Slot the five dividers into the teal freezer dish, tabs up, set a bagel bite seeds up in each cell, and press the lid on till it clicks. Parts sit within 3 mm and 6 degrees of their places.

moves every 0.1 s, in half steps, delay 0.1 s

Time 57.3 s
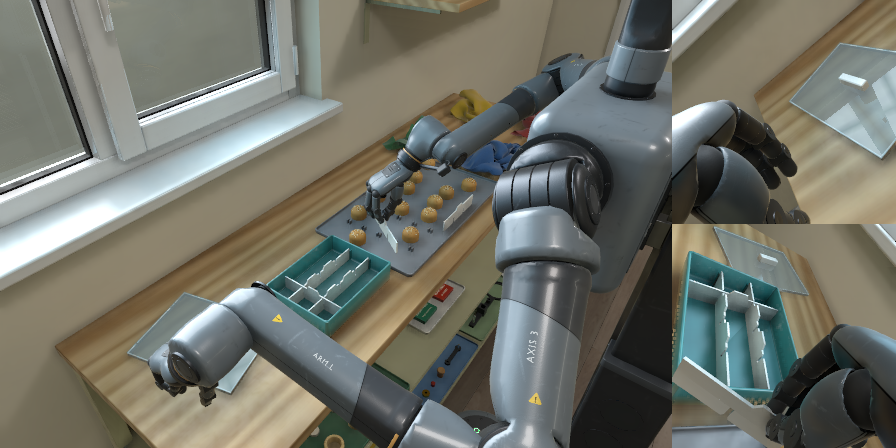C536 R521668486496600499407495463000t517539623i524554624m506553624r487542557e626598528 L444657361500600500577500436029t517476623i526430625m506430624r487460567e544621311

R425498433497462503500
R425498433498462504500
R428500433500464503500
R430500434499464501500
R436506442499468501500
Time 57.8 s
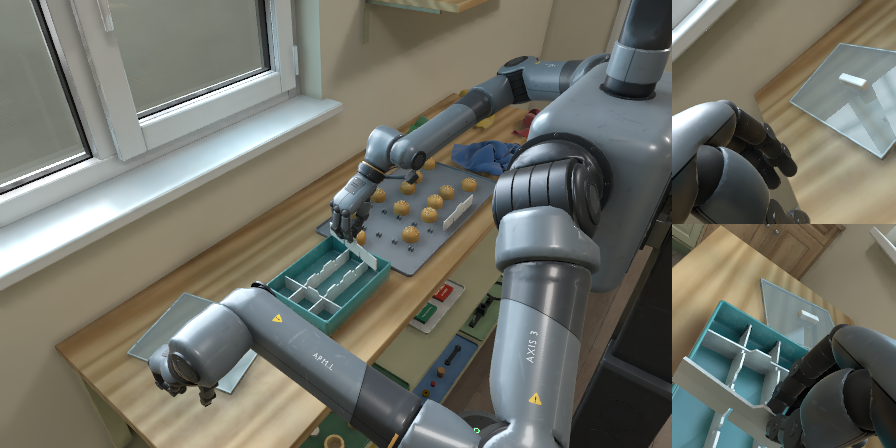C536 R502668468495600495426493433000t517539623i524554624m506553624r487542557e599598523 L444657361500600500577500436029t517476623i526430625m506430624r487460567e544621311

R446510452500472503500
R463518466500478503500
R477522478499484501500
R490516490499492501500
hold
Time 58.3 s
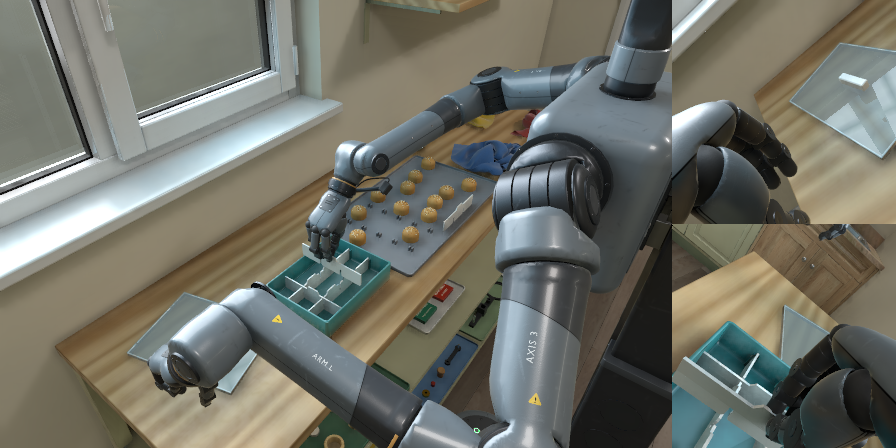C536 R492672459495600493440492421000t517539623i524554624m506553624r487542557e586601515 L444657361500600500577500436029t517476623i526430625m506430624r487460567e544621311

R501498501500500500500
hold
hold
R499508501497500503500
R497514503494498503500
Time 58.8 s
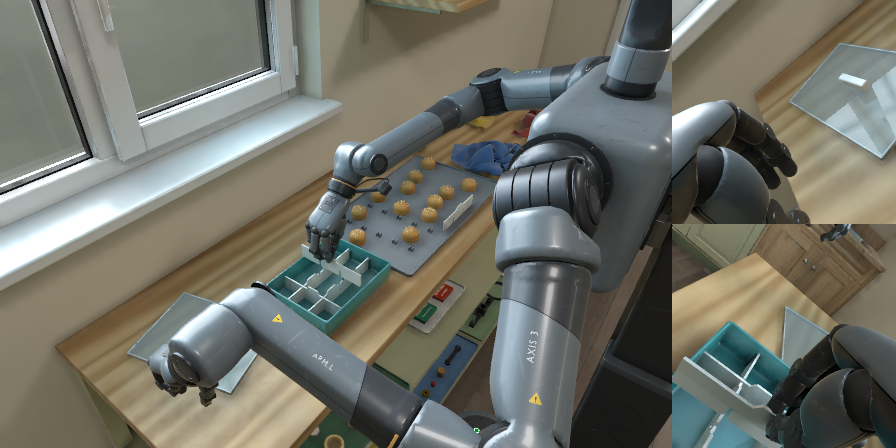C536 R492672459495600493440492421000t517539623i524554624m506553624r487542557e586601515 L444657361500600500577500436029t517476623i526430625m506430624r487460567e543621311

R497518503
R499516501
R500516500
R501518499
R501520501
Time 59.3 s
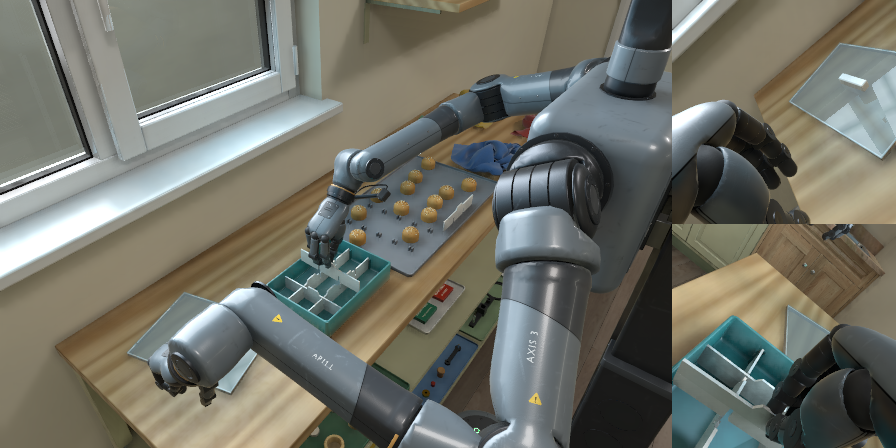C536 R492677459494599491441489420000t517539623i524554624m506553624r487542557e586605514 L444657361500600500577500436029t517476623i526430625m506430624r487460567e543621311

R500522503
R498526504
R497528506
R498536507e495510491
R498540504
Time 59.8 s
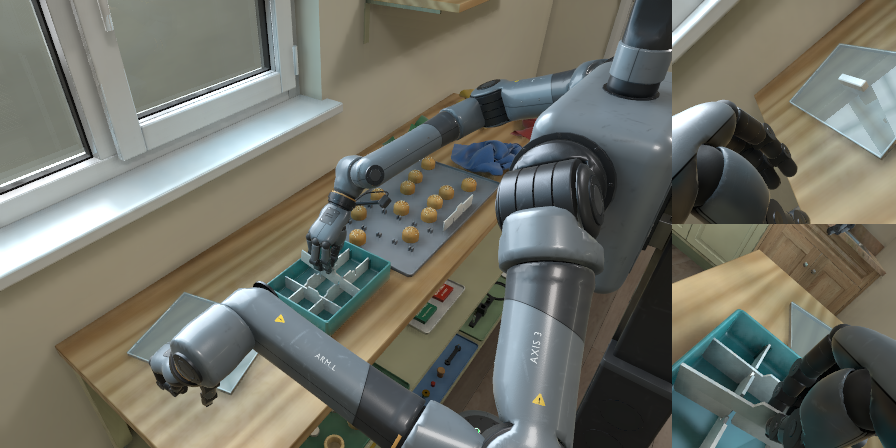C536 R492681459493599491441488420000t517540623i524554624m506553623r487542557e586607512 L444657361500600500577500436029t517476623i526430625m506430624r487460567e544621311

R500538503
R501532501
R501526501
hold
hold
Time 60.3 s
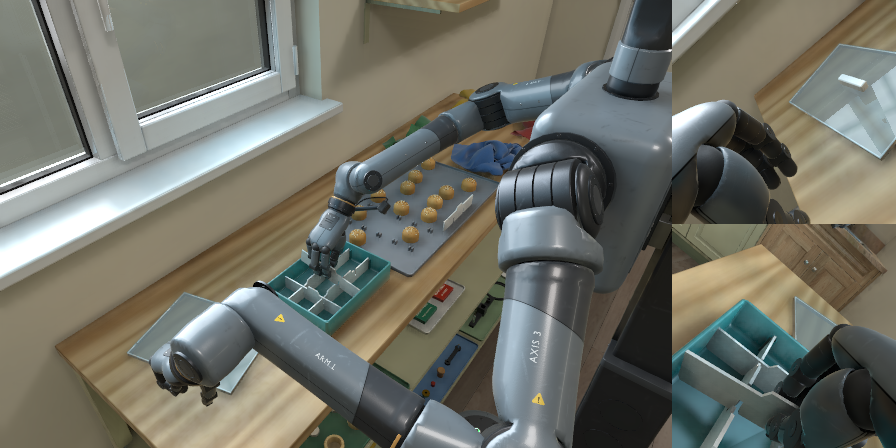C536 R492684459493599491440488420000t517540623i524554624m506553623r487542557e586608511 L444657361500600500577500436029t517476623i526430625m506430624r487460567e543621311

hold
R501502501
R501482501
R500462500
R500448500
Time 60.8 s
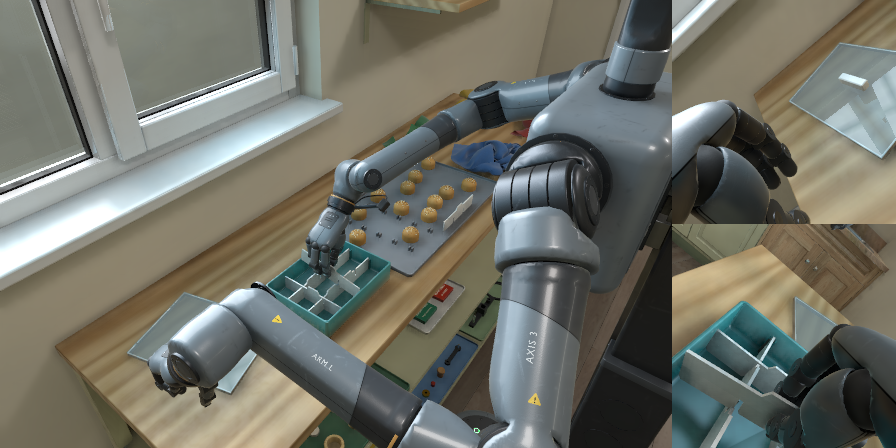C536 R492682460494599491440489420000t517540623i524554624m506554624r487542557e586607512 L444657361500600500577500436029t517476623i526430625m506430624r487460567e544621311

R503450500
R503460500e500476511
R500478500
hold
R500500500499500499500
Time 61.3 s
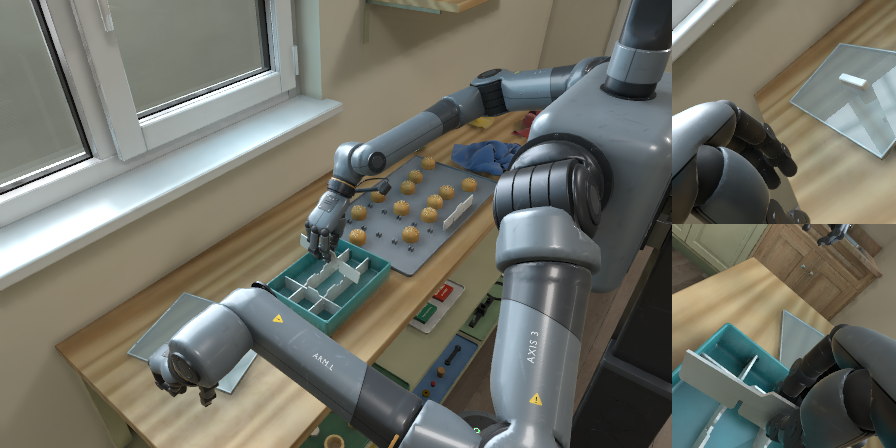C536 R492672460494599491440489420000t517540623i524554624m506554624r487542557e587602516 L444657361500600500577500436029t517476623i526430625m506430624r487460567e544621311

hold
hold
R499512501494500494500
R496524501488498487500
R496528501486498483500
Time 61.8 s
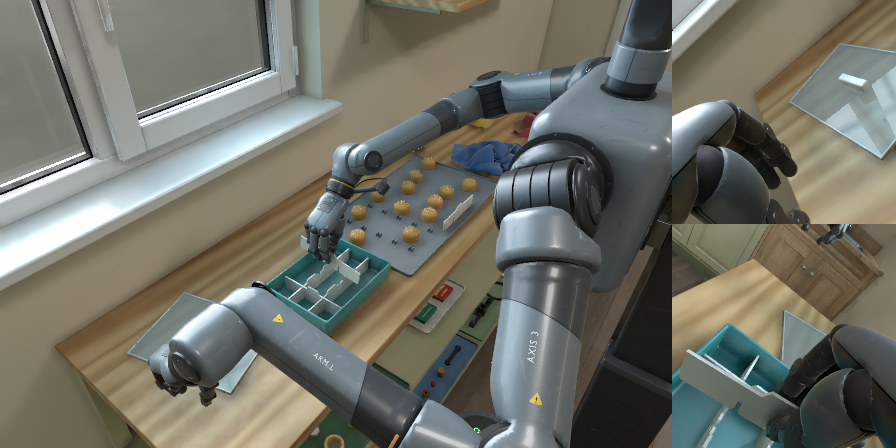C536 R492674460499599486440488421000t517540623i524554624m506554624r487542557e585604513 L444657361500600500577500436029t517476623i526430625m506430624r487460567e543621311

R497522500489498486500
R500512500493498493500
R501504499
hold
hold
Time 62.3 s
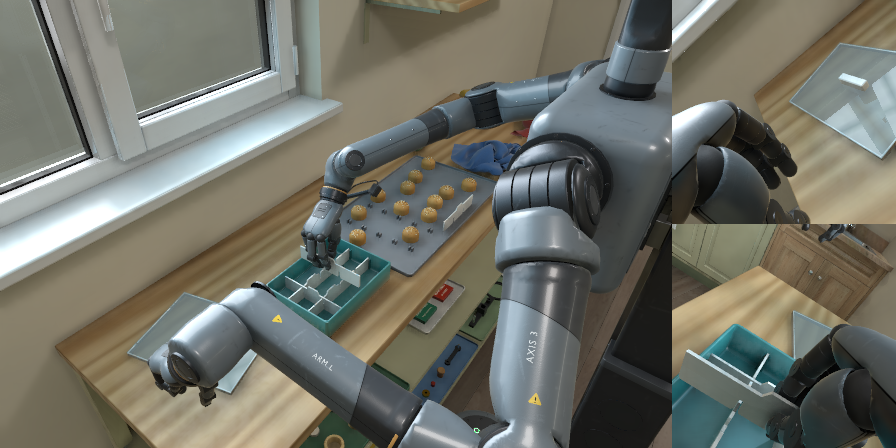C536 R492677459506598481441488420000t517540623i524554624m506554624r487542557e583607510 L444657361500600500577500436029t517476623i526430625m506430624r487460567e543621311

R499506501
R500512503
R501514501
R500514500
R500518500
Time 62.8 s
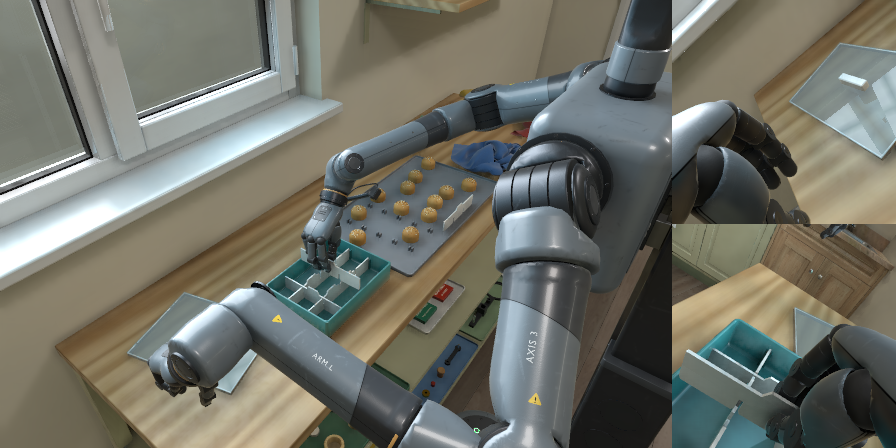C536 R492680460506598481441488420000t517540623i524554624m506554624r487542557e583608509 L444657361500600500577500436029t517476623i526430625m506430624r487460567e543621311

R501518499
R500520500
R500520500
R500522500
R500524500
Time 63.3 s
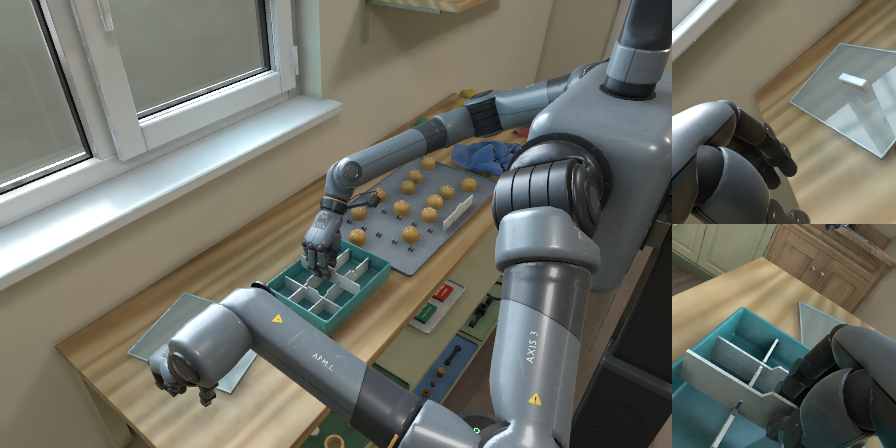C536 R492685459506598481441488420000t517540623i524554624m506554624r487542557e582611507 L444657361500600500577500436029t517476623i526430625m506430624r487460567e543621311

R501524501
R501524501
R501520499e496504493
R500514500
R500506500
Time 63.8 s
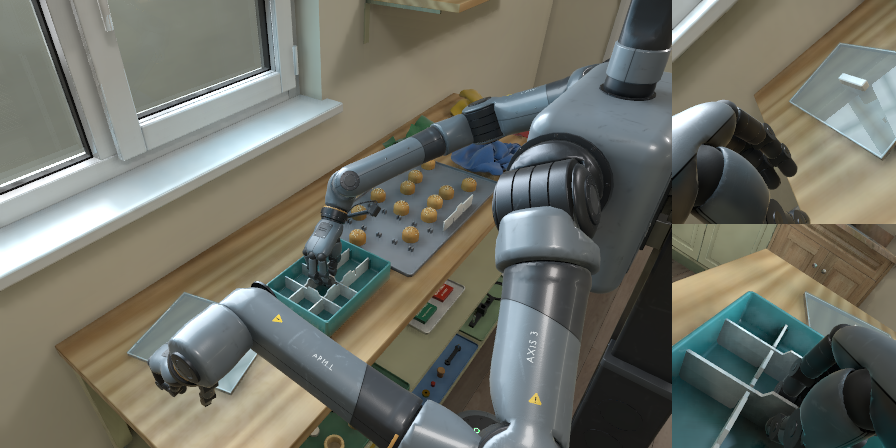C536 R492691459506598481441488421000t517540623i524554624m506554624r487542557e581613505 L444657361500600500577500436029t517476623i526430625m506430624r487460567e543621311

hold
hold
Rt502513495i499493497m500493497r500501500
R501504501t501504499i500497499m500498499r500501500
R501502501t500499500i500501500m500501500r500499500
R500502500t500499500i500501500m500501500r500499500
